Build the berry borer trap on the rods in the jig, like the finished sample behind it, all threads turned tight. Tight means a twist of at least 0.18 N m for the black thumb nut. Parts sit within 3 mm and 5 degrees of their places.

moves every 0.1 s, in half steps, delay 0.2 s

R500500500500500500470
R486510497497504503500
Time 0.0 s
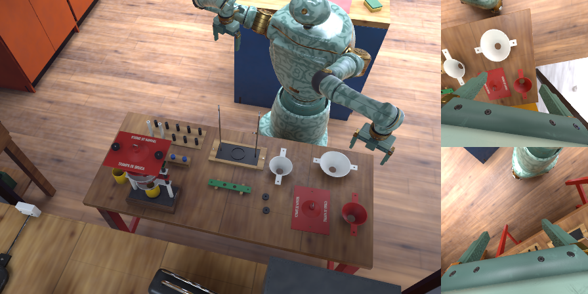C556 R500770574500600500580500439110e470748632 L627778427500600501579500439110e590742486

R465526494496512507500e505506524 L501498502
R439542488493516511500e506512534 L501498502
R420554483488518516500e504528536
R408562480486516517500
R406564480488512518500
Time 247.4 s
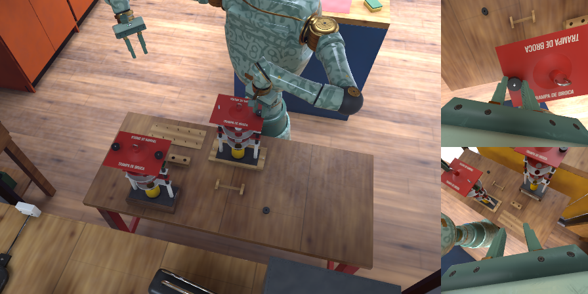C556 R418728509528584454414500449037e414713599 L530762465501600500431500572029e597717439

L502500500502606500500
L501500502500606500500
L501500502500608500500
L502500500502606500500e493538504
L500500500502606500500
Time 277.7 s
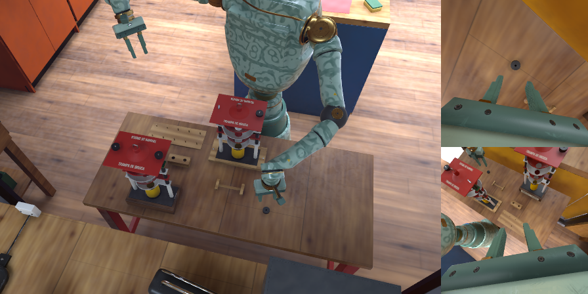C556 R418728509528585454414500449037e414713599 L537822403500600501402500483048e593745445

L499518496
L500502500
hold
hold
L500510500500492500500
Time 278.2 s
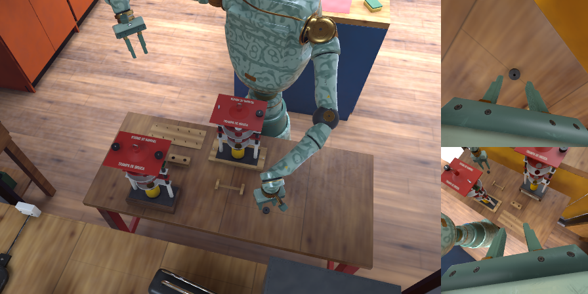C556 R418728509528585454414500449037e414713599 L537830401500600500404500472048e587749447

L500522500500482500500
L500532500500480500500
L500536500500484500500
L500538500500490500500
L500534500
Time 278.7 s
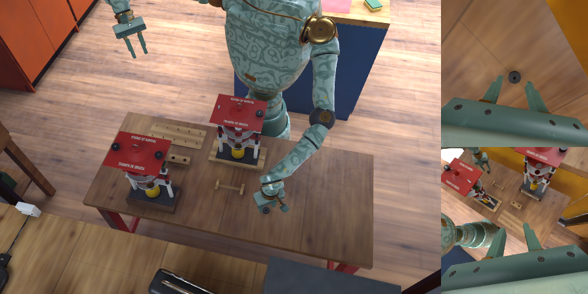C556 R418728509528585454414500449037e414713599 L537835401500600501408500461048e584751448

L500518500
L502506500
hold
hold
L500498500500500500474
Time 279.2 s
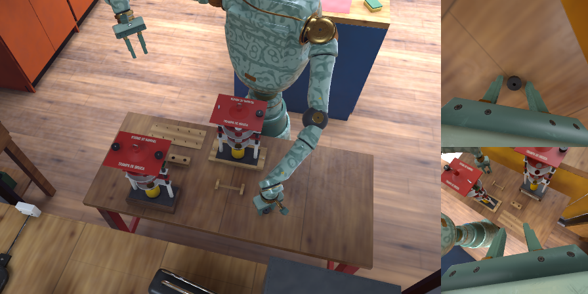C556 R418728509528585454414500449037e414713599 L537841401500600501409500458048e579754450

hold
hold
hold
L500494502
L500472502500502500500
L500446500500506500490
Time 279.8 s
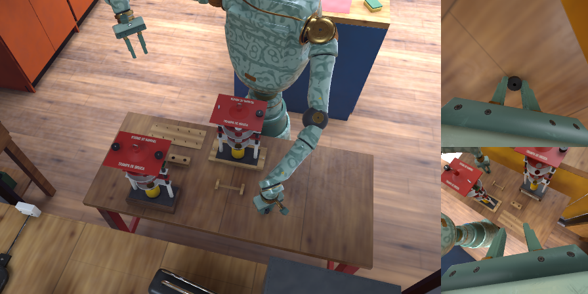C556 R418728509528585454414500449037e414713599 L537841401500600501409500458028e579754450

L496420501500512500500
L491404504500518500500
L484396506500522500500
L479396511502526499500e519454480
L474396514502528499500e510454482
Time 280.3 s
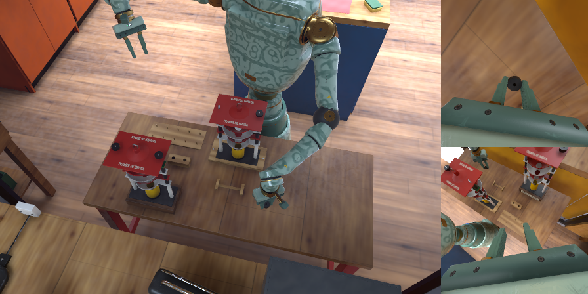C556 R418728509528584454414500449037e414713599 L536825401500600499406499466028e589748446

L471398518502528500500e504454482
L466400521502530500500e495458486
L463402526502534500500
L460406531500536500500
L458412537500536500500
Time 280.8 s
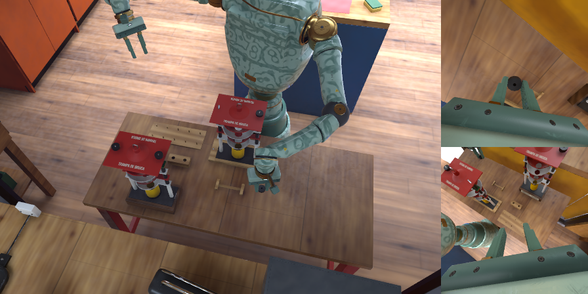C556 R418728509528585454414500449037e414713599 L529798405500600500400500491028e592737442

L457420541502536499500
L459426544502536499500
L460436548500536500500
L461444550500536500500
L464452555500536500500
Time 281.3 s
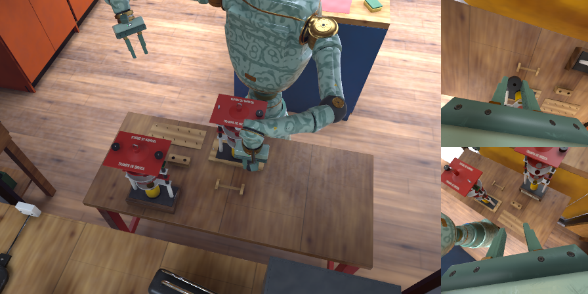C556 R418728509528585454414500449037e414713599 L518775415500600500403500525028e586727439

L465458560502534500500
L466462564502536500500
L468468566500536500500
L469474571500536500500
L470478573502536500500
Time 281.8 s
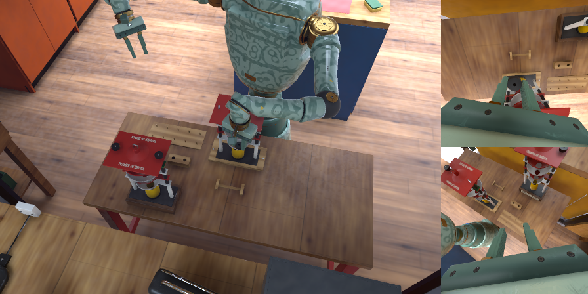C556 R418728509528585454414500449037e414713599 L508762430500600500417500555028e579721439

L471482577502536500500
L472488582500536500500
L474490584500534500500
L475492589502536500500
L476494591502536500500
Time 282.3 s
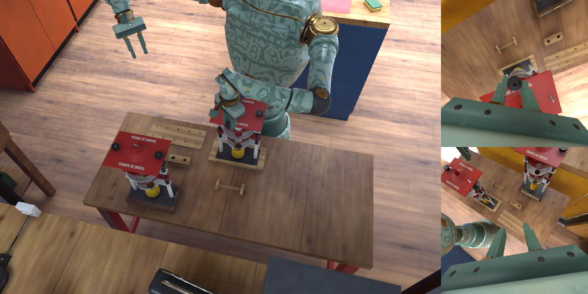C556 R418728509528585454414500449037e414713599 L500757450500600499440500580028e571718440

L479498589500534500500
L482498574500528500500
L487498556502520500500
L495498530502510500500
L500500508
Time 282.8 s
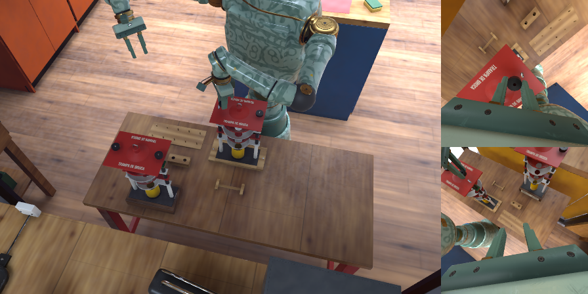C556 R418728509528585454414500449037e414713599 L494756473500600499468501595028e559717444

hold
hold
L490504491
L481508483
L486510489
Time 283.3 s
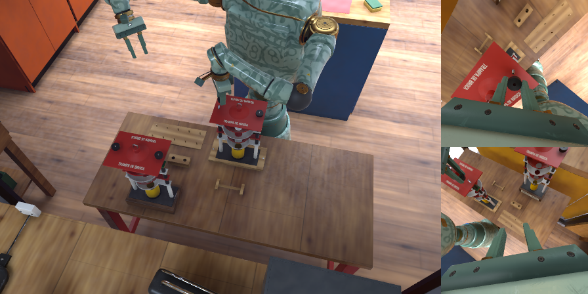C556 R418728509528585454414500449037e414713599 L494756477500600500472500596028e557717444

L497512497
L502512500
L502512500
L500510500
hold
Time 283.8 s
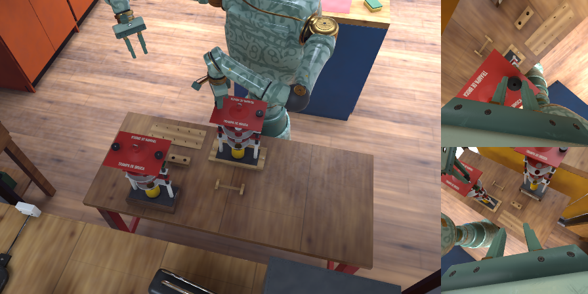C556 R418728509528585454414500449037e414713599 L491759474500600500472500596028e556720445

hold
hold
L500508500e500516502
L500516500500508500500
L500512500500544500500
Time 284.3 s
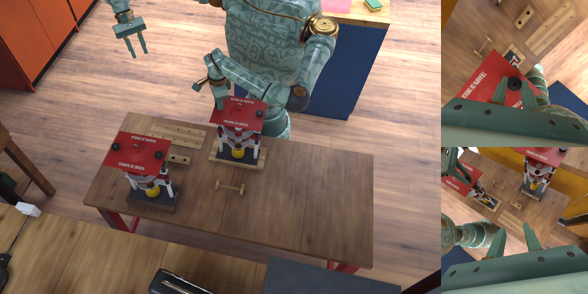C556 R418728509528585454414500449037e414713599 L491760474500600500472500596028e556721445

L500502500500582500500
L502502500500600500500
L500502500500606502500e497522505
L500502500500606502500e500510502
L500502500500606502500
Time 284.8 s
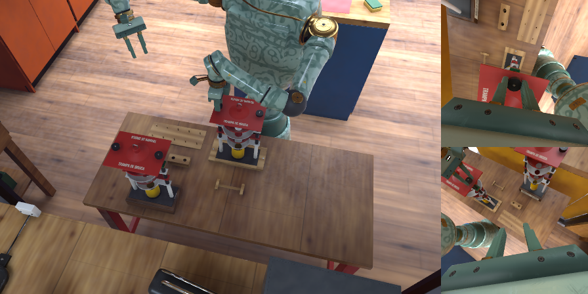C556 R418728509528584454414500449037e414713599 L491762474500600500531500595027e555728447

L500502498500606500500
L500502498500600500500
L500502500500562502500
L500502500500522502500
hold
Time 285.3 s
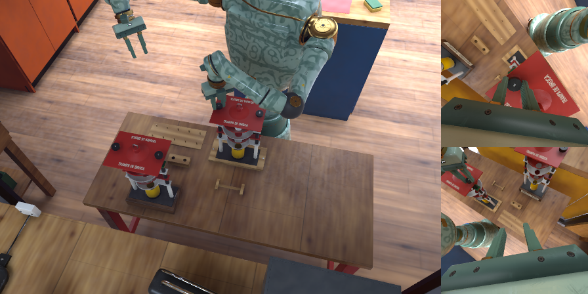C556 R418728509528584454414500449037e414713599 L491762474500600501595500532027e554733448

hold
L500502498500500500513
hold
hold
hold
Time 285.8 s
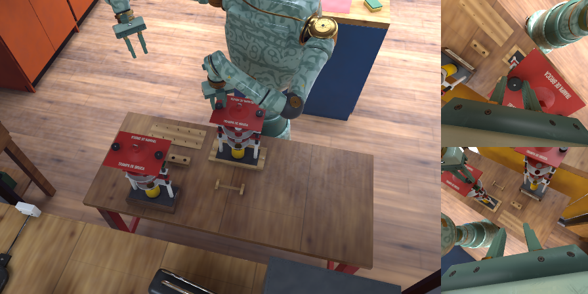C556 R418728509528584454414500449037e414713599 L491763474500600501596500528040e554734449

L501498502500494500500
L501498502500456500500
L500498500498416500500e506476491
L500498500498398500500
L501498502500394500500
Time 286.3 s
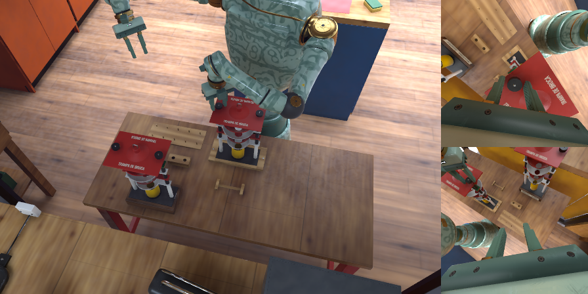C556 R418728509528584454414500449037e414713599 L491763474500600501587500549040e554733448

L502500500500394500500
L500500500500394500500
L500498500500394500500e506468493
L500498500500394500500
L502498500500394500500
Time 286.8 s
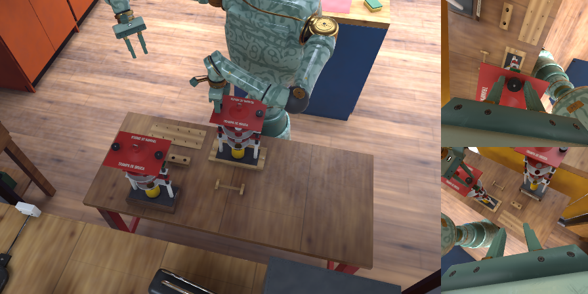C556 R418728509528585454414500449037e414713599 L491763474500600500507500600040e556723445

L502498500500394500500
L502498500500394500500
L500498502500394500500
L500498502500394500500
L500498500500394500500
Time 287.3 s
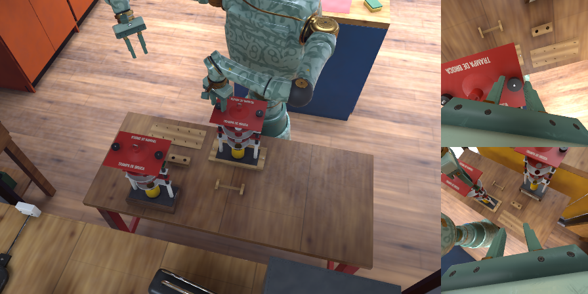C556 R418728509528585454414500449037e414713599 L491763474500600500420500560040e557713444

L502498500500394500500
L502498500500394500500
L501500502500394500500
L500498502502394500500
L500498500502394500500
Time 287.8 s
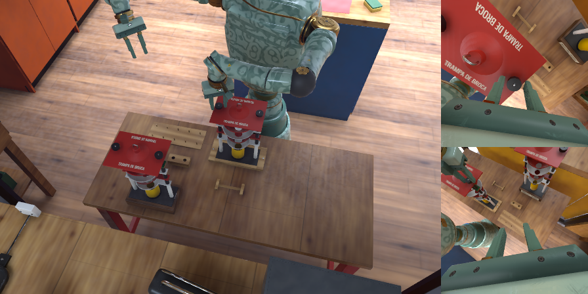C556 R418728509528585454414500449037e414713599 L491763474500600500406500466040e557702445

L502498500500394498500
L502498500500394498500
L500498500500392500500
L500500500500394500500
L502498500500394500500
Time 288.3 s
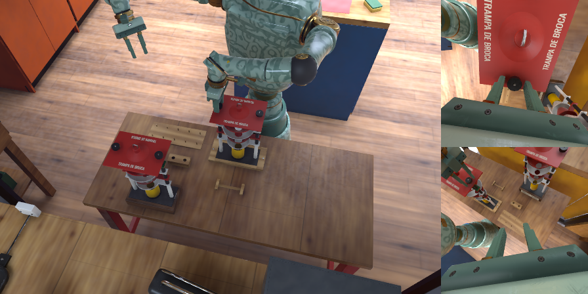C556 R418728509528585454414500449037e414713599 L491763474500600500477500403040e557691448

L502498500500394500500
L501498502500394498500
L500498500500394498500
L500498500500394500500
L502500500500394500500e497480514
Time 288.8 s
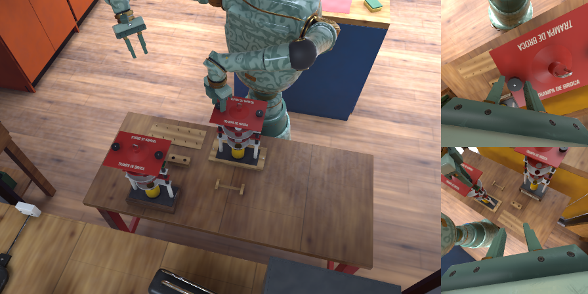C556 R418728509528585454414500449037e414713599 L491763475501600500569500428040e555681453

L502500500500394500500e500498502
L502500500500394500500
L500498500500400500500
L500498502500438500500
L500498502500478500500
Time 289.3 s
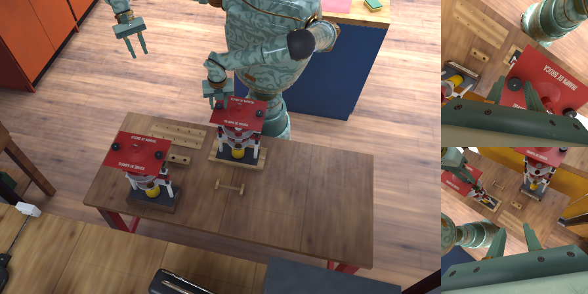C556 R418728508528585454414500449037e414713599 L491763474501600501598499518040e554675457

hold
hold
hold
hold
L503500503
hold
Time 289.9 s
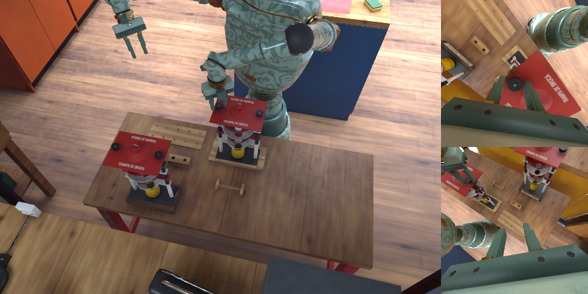C556 R418728509528585454414500449037e414713599 L491763474501600501593499536040e553672460

hold
hold
L500498500500544500482
L500498500500588500500
L500500498500606502500
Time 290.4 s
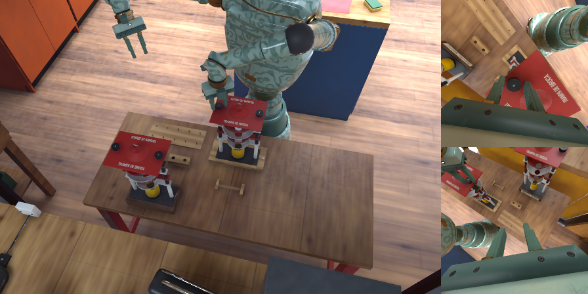C556 R418728509528584454414500449037e414713599 L491763475501600501595499533040e553672460

L500500498500606502500
L500500500500608500500
L500500500500606500492
L500500500502606500500
L500500500502606500500
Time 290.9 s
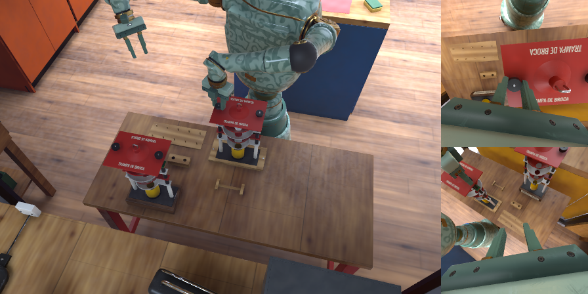C556 R418728509528584454414500449037e414713599 L491763475501600500580499439027e555682452

L500500502501606502500
L500500502501606502500
L500500502502606500500
L500500502502606500500
L500500502502606500500
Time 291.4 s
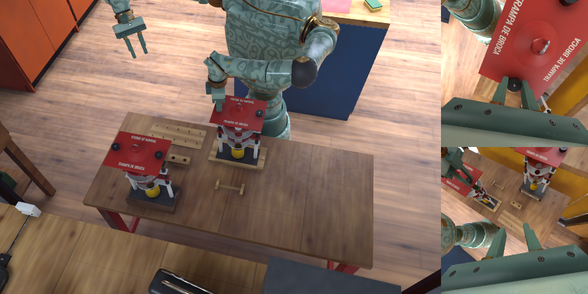C556 R418728509528585454414500449037e414713599 L491763474500600500493500400027e557693447

L499500504502606500500
L499500504502608500500
L500500502502608500500
L501500502502606500500
L501500502500606500500
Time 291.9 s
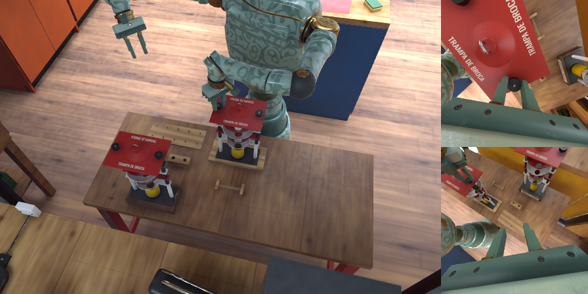C556 R418728509528585454414500449037e414713599 L491763474500600500412500452027e557704445

L501500502500606502500
L501500502502606500500
L501500502502606500500
L501500502500608500500e497544503
L501500502500606502500
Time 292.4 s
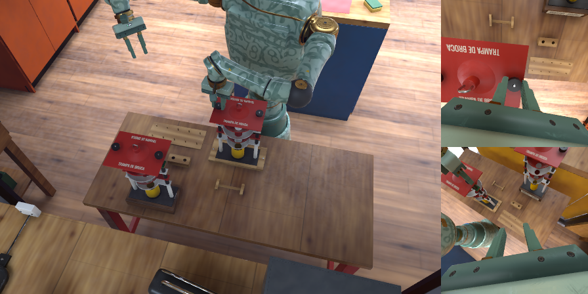C556 R418728509528585454414500449037e414713599 L491763474500600500412500547027e557714444

L501500502502606500500
L504500501502608500500
L504500501502608500500e494540509
L502500500500606500500
L502500500500606500500e496524507
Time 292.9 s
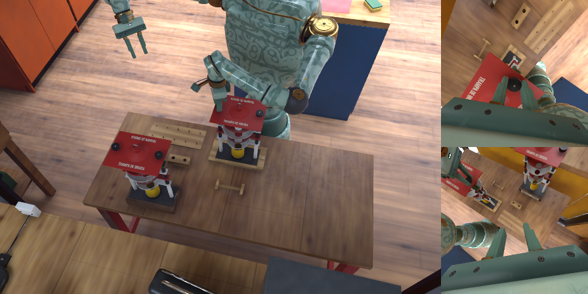C556 R418728509528584454414500449037e414713599 L491762474500600500491500600027e556724446

L502500499502606500500e500510502
L502500500502606500500
L502500500500606500500
L502500500500600500500
L502500500500562500500
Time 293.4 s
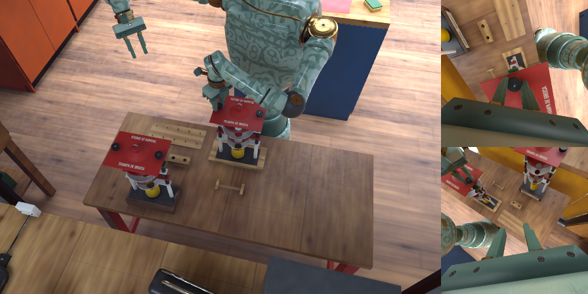C556 R418728509528584454414500449037e414713599 L491763474500600500579500562027e554731448

L502498499500522500500
L502498499
hold
L502500500500500500513
hold
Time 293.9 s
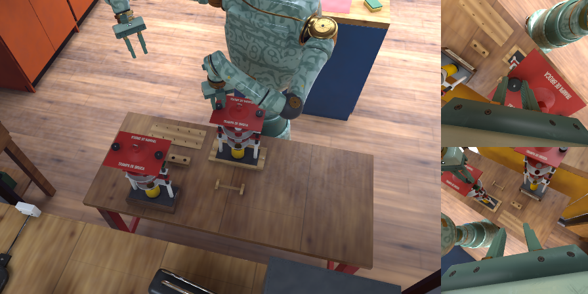C556 R418728509528584454414500449037e414713599 L491763474500600500596500528027e553734449

L502498500
hold
L500498500500492500500
L502500500500454500500
L502500500500416500500
